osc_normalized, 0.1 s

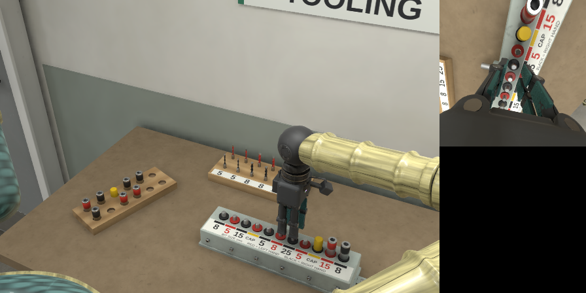R 604 -448 110, -1 0 -100, -84 54 1, 29. Base. Camera -268 -241 942, 83 -4 -56, -5 -100 -2

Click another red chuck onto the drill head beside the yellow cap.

[0.078, 0.128, 0.002, -0.003, 0.002, -0.018, 0.49, 0.000, 0.000, 0.000]
